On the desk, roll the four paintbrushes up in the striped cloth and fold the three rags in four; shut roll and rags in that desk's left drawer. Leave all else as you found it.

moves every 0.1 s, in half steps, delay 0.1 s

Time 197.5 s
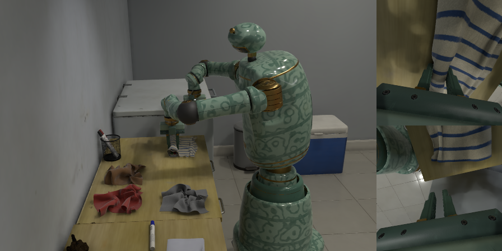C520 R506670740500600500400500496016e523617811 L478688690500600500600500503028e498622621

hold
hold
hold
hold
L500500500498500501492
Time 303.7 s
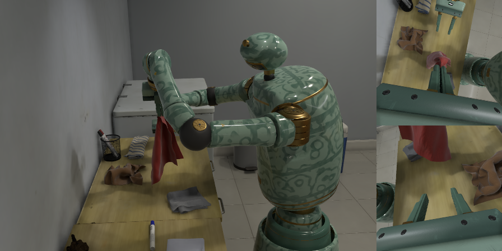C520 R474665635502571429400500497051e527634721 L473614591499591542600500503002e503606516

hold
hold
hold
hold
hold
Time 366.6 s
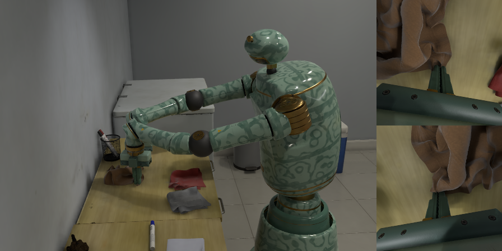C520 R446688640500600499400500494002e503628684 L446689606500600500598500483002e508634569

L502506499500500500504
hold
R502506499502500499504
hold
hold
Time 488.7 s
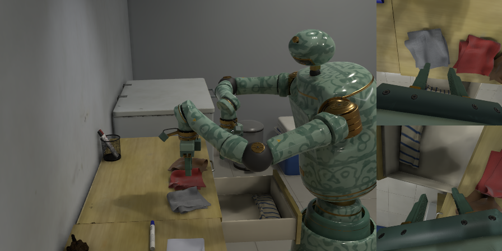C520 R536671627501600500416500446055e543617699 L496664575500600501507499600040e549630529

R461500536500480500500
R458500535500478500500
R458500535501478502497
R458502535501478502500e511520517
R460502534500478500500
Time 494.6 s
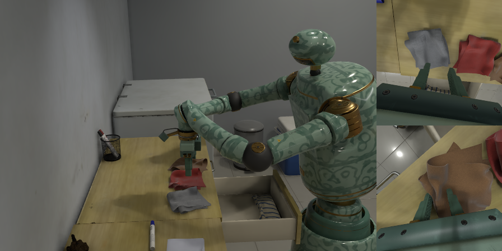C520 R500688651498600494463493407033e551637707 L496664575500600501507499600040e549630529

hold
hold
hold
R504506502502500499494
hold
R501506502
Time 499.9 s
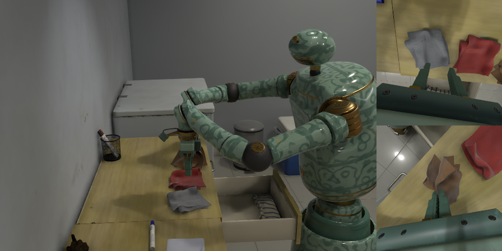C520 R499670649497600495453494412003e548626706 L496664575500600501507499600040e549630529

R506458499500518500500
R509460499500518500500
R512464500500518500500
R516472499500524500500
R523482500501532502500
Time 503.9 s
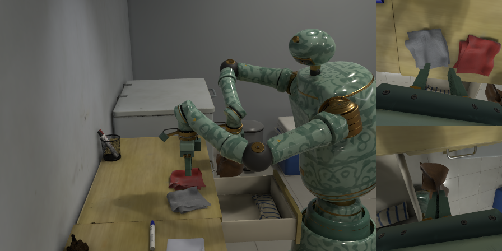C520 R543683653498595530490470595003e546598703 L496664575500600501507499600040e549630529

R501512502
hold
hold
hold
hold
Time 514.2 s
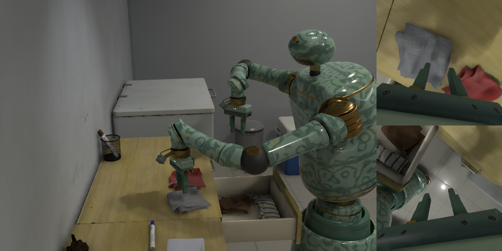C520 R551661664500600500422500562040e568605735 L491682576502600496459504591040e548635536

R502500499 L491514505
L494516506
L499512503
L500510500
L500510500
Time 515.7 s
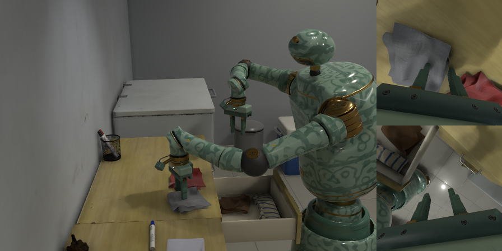C520 R551661664500600500422500563040e568605735 L489688577502600496459504591040e548638539

L502506499
L502506499500500500495
hold
L502504499
hold
L501504502500500500493
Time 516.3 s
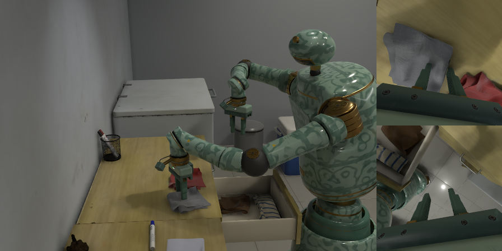C520 R551661664500600500422500563040e568605735 L489689577502600496459505591035e549638539

hold
hold
hold
L502504499500500500495
hold
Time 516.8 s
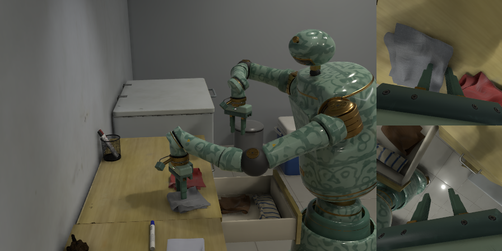C520 R551661664500600500422500563040e568605735 L489689577502600496459505591024e548638539

hold
L502506499
L502506499500500500494
L502504499
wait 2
L502506499500500500495
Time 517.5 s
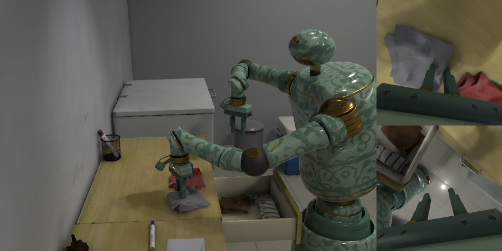C520 R551661664500600500422500563040e568605735 L489689577502600495459505591019e548638539

hold
L500504500
hold
L501504502501500502495
hold
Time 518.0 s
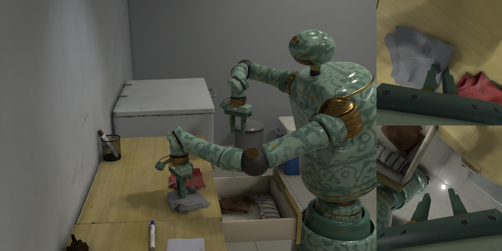C520 R551661664500600500422500563040e568605735 L489688577502600495459505591014e548638539

L502506499
hold
L502504499502500499497
L502504499502500499497
hold
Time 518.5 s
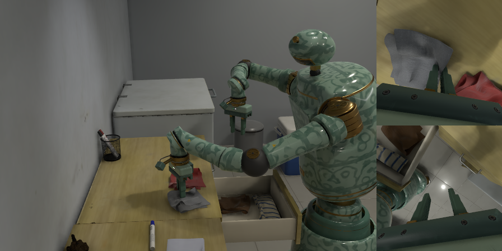C520 R551661664500600500422500563040e568605735 L489688577502600496459504591007e549639539

L502506499
L502506499500500500497
L502504499
hold
hold
L502506499499500498497
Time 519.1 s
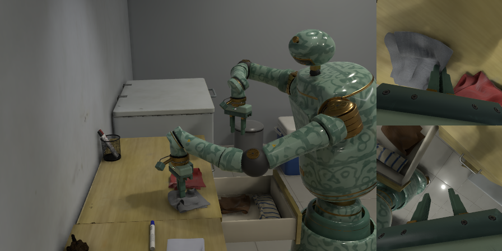C520 R551661664500600500422500563040e568605735 L489688577502600496459504591004e549639539

hold
hold
L502504499
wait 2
L502496499
L502492499498498501500
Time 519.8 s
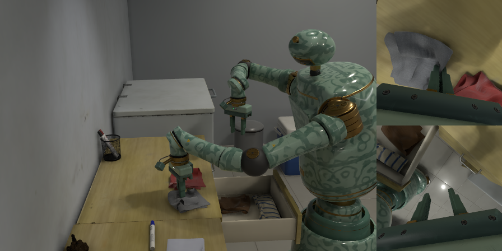C520 R551661664500600500422500563040e568605735 L489688577502600496459505591003e548638539

L502488499
L502484499
L504476495500502500500
L506470491500504500500
L507468489500504500500
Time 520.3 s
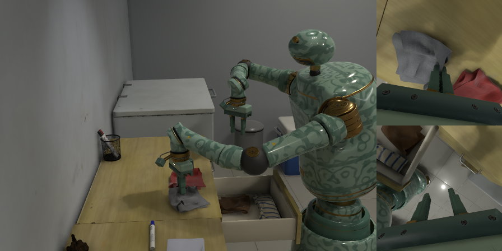C520 R551661664500600500422500563040e568605735 L490684576502600495459505591003e548637538

L508470490500504500500
L507470489499504498500
L506470491499504498500
L506480494
L502494496500502500500
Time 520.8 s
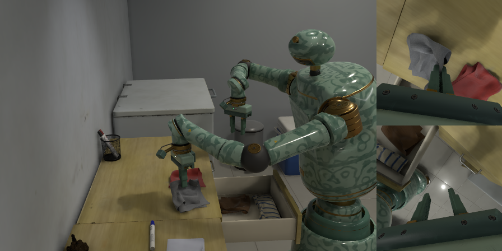C520 R551661664500600500422500563040e568605735 L492676574502600495463505593003e548633534

hold
hold
L507482496500502500500
L511464491498504501500
L513456490497504499500
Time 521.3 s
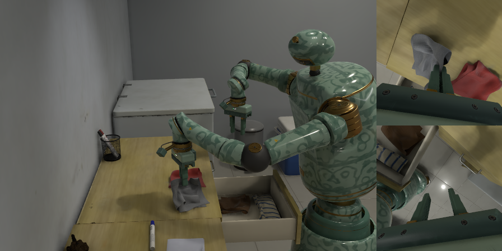C520 R551661664500600500422500563040e568605735 L492673573501600495464505593003e548632532

L513458487499504498500
L513458487499504498500
L513458487499504498500
L516462488499506498500
L519468486499506498500
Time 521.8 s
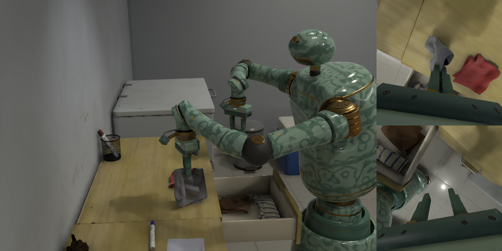C520 R551661664500600500422500563040e568605735 L495662570502600494468507595003e548624527

L528478480497506499500
L536488478497506499500e516496464
L541492475497506499500e517500463
L543498474496506498500
L545500474496506498500
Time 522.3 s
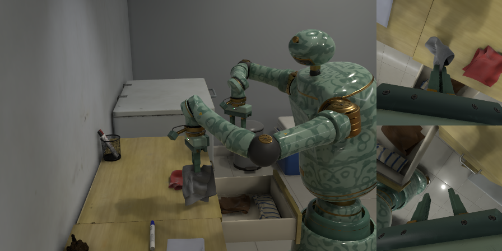C520 R551661664500600500422500563040e568605735 L504658564501600491473509596003e551621519

L545500474499506498500
L545500474499506498500
L544500473496506498500e524484462
L544500473496506498500e525482464
L545500474496508498500
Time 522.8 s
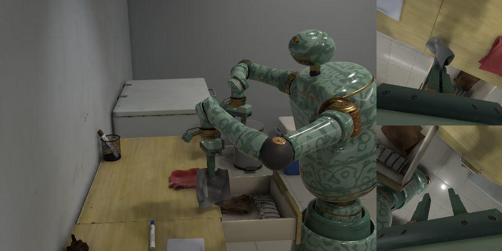C520 R551661664500600500422500563040e568605735 L516658557501599489479511597003e558618508

L545500474497508499500
L544500473497506499500
L544500473496506498500
L544498473496506498500
L545500474497506499500
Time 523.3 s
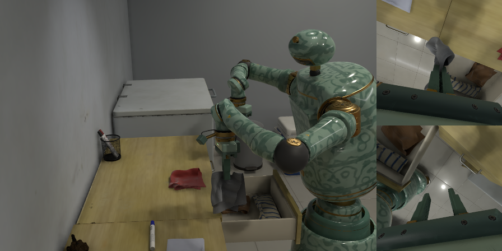C520 R551661664500600500422500563040e568605735 L528658550501599486485514598003e566616499

L545500474499506498500
L544500473498506497500
L543500474496506498500
L539504476497508499500e529506482
L534508479497508499500
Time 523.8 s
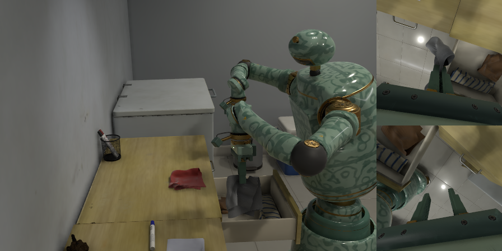C520 R551661664500600500422500563040e568605735 L540659543501599483491517598003e575615491

L524518485494504499500
L514526492493502500500
L507534496493502500500
L505538497494502499500
L501538497496502500500
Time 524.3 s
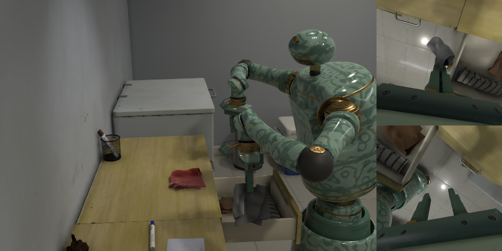C520 R551661664500600500422500563040e568605735 L544666540501598478495522597003e579618488

L499540498494502501500
L502540499493502500500
L502538499494502499500
L501538497496502500500
L501538497494502501500
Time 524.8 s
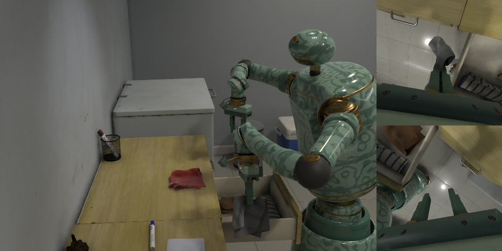C520 R551661664500600500422500563040e568605735 L544677539501596473496527596003e578624490

L499540498494502501500e498530508
L500536500494502501500e498530508
L502522499496500500500
hold
hold
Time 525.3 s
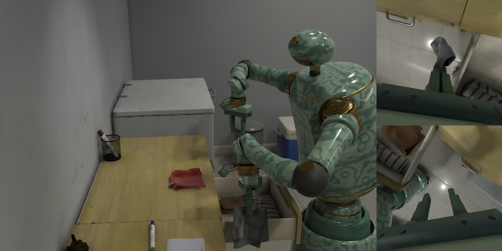C520 R551661664500600500422500563040e567605735 L544685539501595469497531595003e578631492

hold
hold
hold
hold
hold
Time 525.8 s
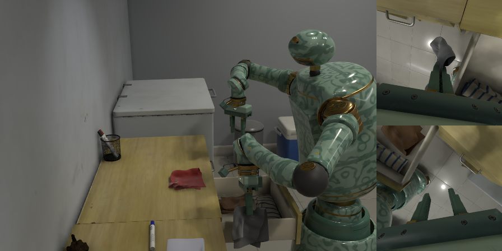C520 R551661664500600500422500563040e567605735 L544685539501595469497531595003e578631492

hold
hold
hold
hold
L500506519
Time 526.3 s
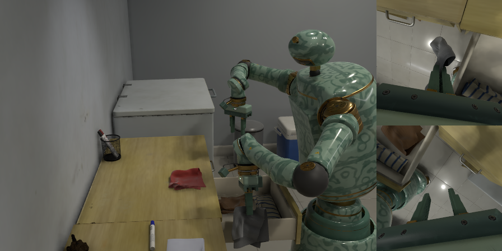C520 R551661664500600500422500563040e567605735 L544685539501595469497531595003e578631492

L498510539497500499500
L498512546
L498512546
L498512546498502501500
L500512545497502499500
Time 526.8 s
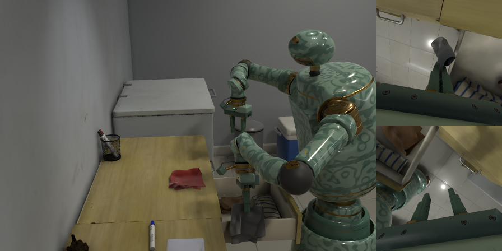C520 R551661664500600500422500563040e567605735 L543688549501595467497533594003e570633498

L500514545497500499500
L498514543e473516540
L496518540498500501500e478520540
L498522539e481520538
L497524537498500501500e483518537
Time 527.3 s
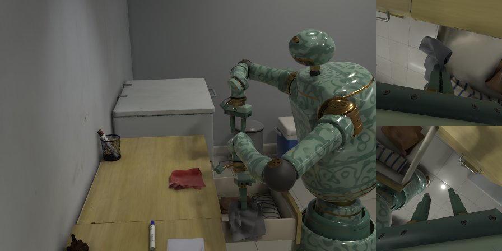C520 R551661664500600500422500563040e568605735 L543693561501594465497535594003e561636509

L498524534497500499500e484520536
L497524533
L497526533498500501500
L497526533
L498526532498500501500
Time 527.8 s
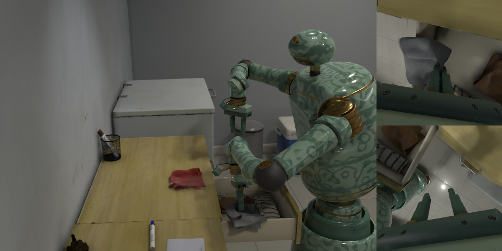C520 R551661664500600500422500563040e567605735 L541700570501593463497537593003e557641519

L497526530
L498528527
L499528524500502500500
L499528524
L499528524e509530525
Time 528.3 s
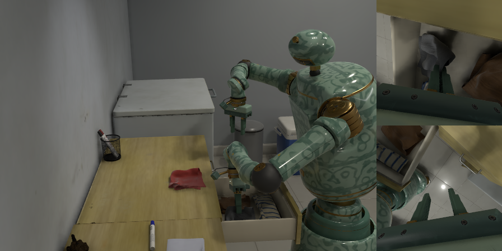C520 R551661664500600500422500563040e568605735 L541708578501593462497538592003e556647528

L496528524
L498528523
L499526522
L499514514
L500504504
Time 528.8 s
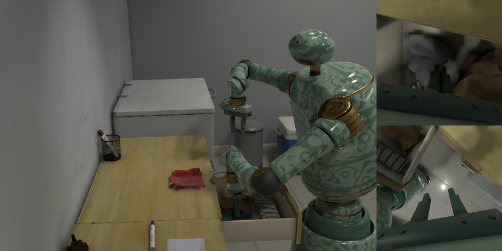C520 R551661664500600500422500563040e568605735 L540716584501593462497538592003e557654535

hold
hold
hold
L500500500503500501510
L499502503506500501509
L501502502507500500500
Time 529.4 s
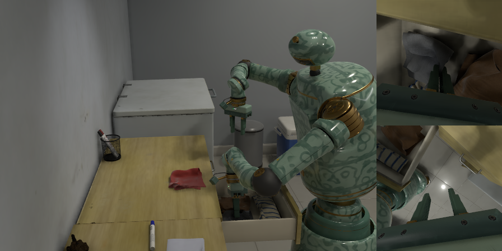C520 R551661664500600500422500563040e568605735 L540716584501593463497537593013e558655535

L501502502509500499500
L500502504512500500500
L501502509514500501505
L501502509517500501500
L501500506517500501503
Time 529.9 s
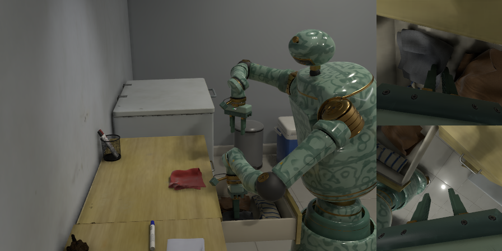C520 R551661664500600500422500563040e568605735 L540717586501596472497528596017e561657532

L501500506516500499500
L501500509516500499500
L500500512517500501500
L500500512517500501500
L501498513519500500500
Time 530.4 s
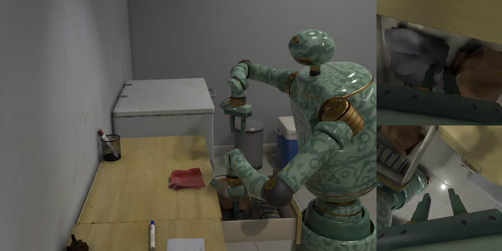C520 R551661664500600500422500563040e568605735 L540717588500599488497512599020e565660527

L501494513517500501503
L500478507511500503500e508502490
L500462504
L501454502
L502452499499500498503
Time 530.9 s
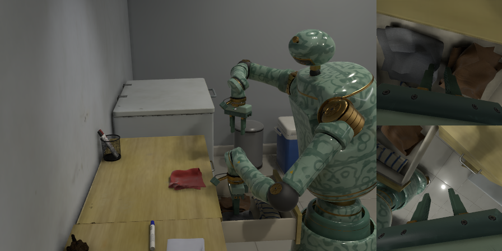C520 R551661664500600500422500563040e568605735 L540713591499600500497500600023e568660523

L502452499
L500454500
L500454500
L502458499
L503474501
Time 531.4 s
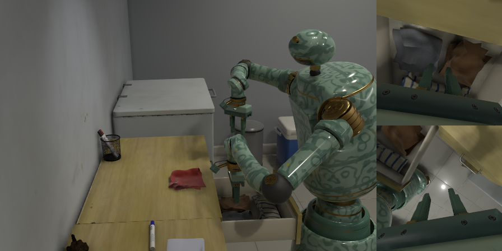C520 R551661664500600500422500563040e568605735 L540700591500600500497500600026e562652522

L500490500500500500503
L500498500
hold
hold
hold
L496474505
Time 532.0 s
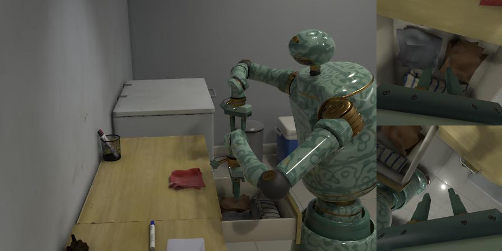C520 R551661664500600500422500563040e568605735 L540697591500600500497500600029e561650522

L490448511500500500503e476468510
L490436514e471460513
L488440515e472456512
L485446514e474458516
L480450517500500500503
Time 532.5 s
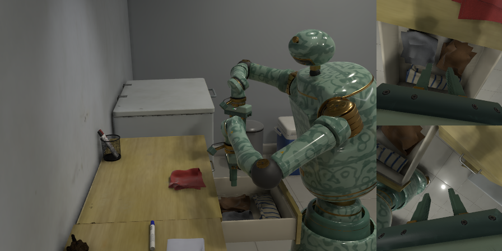C520 R551661664500600500422500563040e568605735 L537683594500600500497500600032e555642524

L470464521
L463476523
L457486526497500499500
L452492529
L451494530e488502545
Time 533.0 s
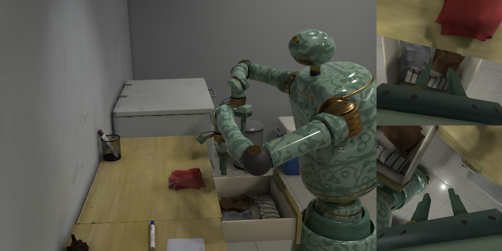C520 R551661664500600500422500563040e568605735 L527676600500600499497501600035e549634531

L451494530499500503504
L452496529
L452494529
L451494530
L449494532
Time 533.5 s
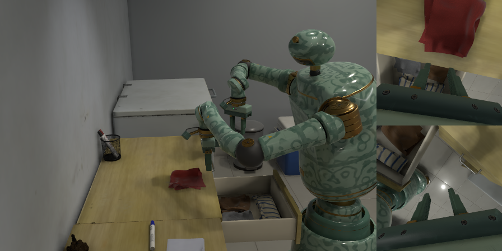C520 R551661664500600500422500563040e568605735 L513674608500600498497502600039e546633544

L451494530498500501500
L451494530498500501503
L454496528499500503500
L458502524
L465508519499500503500
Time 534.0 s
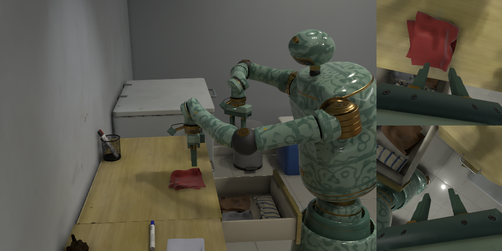C520 R551661664500600500422500563040e568605735 L500673616501600496497504600042e544629560

L472512515
L480516513499498503500
L483520511
L484522508498498501500
L484520508
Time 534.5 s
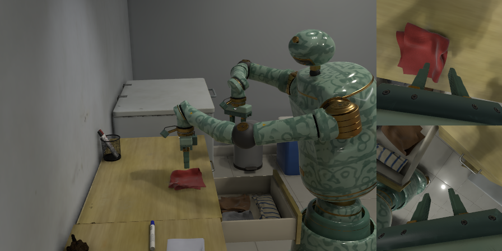C520 R551661664500600500422500563040e568605735 L494678619501600495496505600042e546628571

L491512505
L498504501499500503500
hold
L500498500
hold
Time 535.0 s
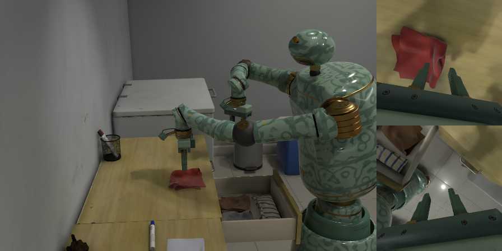C520 R551661664500600500422500563040e568605735 L492680620500600494495506600042e546628575

hold
L501506494
L502512492
L500514493
L501514494
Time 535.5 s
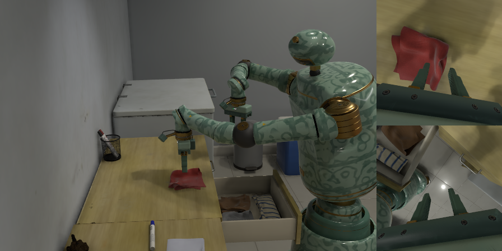C520 R551661664500600500422500563040e568605735 L492682619500600494495506600042e546629574

L502514496
L501512497
L501510497
L502510499
L500512500
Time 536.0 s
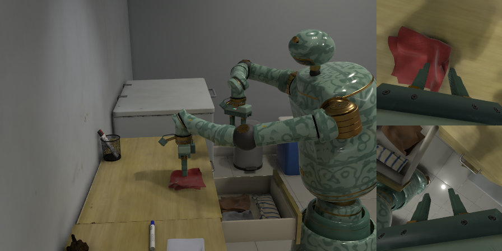C520 R551661664500600500422500563040e568605735 L492686618500600494495506600042e547631574

L500510500
L502506499
hold
hold
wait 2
L500502500
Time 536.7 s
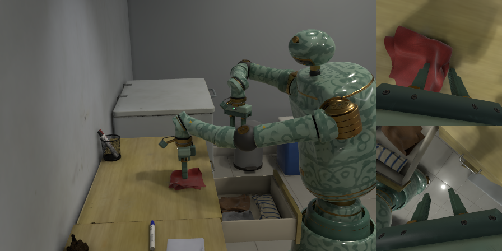C520 R551661664500600500422500563040e568605735 L492688618500600494495506600042e547632574

L500504500
L503504501
L503504501
L502504499
L502504499500500500495
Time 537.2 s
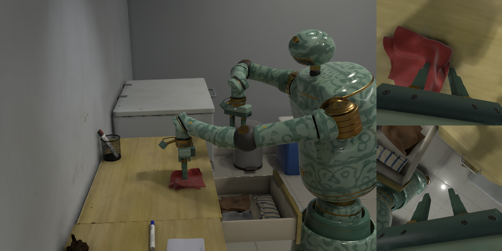C520 R551661664500600500422500563040e568605735 L492689618500600494495506600042e547632574

hold
L501504502502500499497
hold
L501504502502500499495
hold
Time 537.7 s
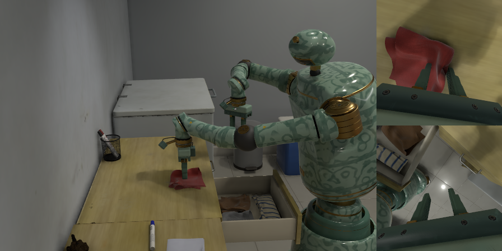C520 R551661664500600500422500563040e568605735 L492689618500600494495506600031e547632574

hold
hold
L501504502500500500494
hold
hold
hold
